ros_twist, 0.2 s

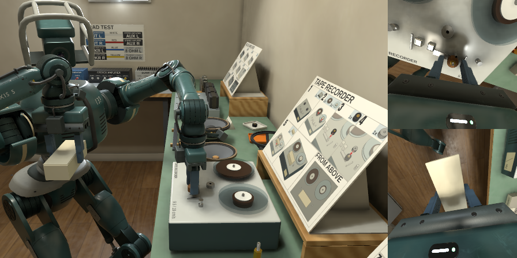R 322 -214 230, 0 0 -100, 82 57 0, 51. L 541 0 121, 0 0 -100, 70 -71 0, 40. Base. Camera 937 -617 561, -50 79 -35, 84 54 1

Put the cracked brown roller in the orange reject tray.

right_twist: {linear: {x: 0.000, y: 0.000, z: 0.000}, angular: {x: 0.00, y: 0.00, z: 0.00}}
right_gripper: {position: 0.041}
left_twist: {linear: {x: 0.000, y: -0.001, z: -0.002}, angular: {x: 0.00, y: 0.00, z: 0.00}}
left_gripper: {position: 0.000}
cmd_vel: {linear: {x: 0.000, y: 0.000}, angular: {z: 0.00}}
